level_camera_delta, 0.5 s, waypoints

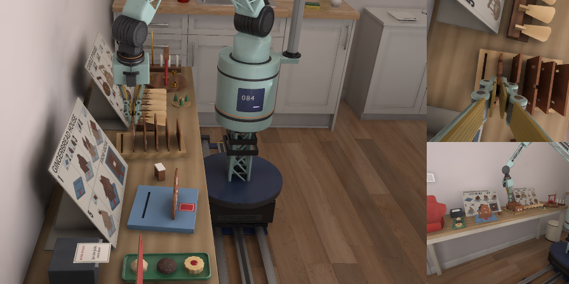R -243 809 1542, -3 98 18, 99 0 15, 5. Base. Camera 944, 3 50 86, 100 -6 0

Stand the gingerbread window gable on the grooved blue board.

R500486500500500500495 B500500500
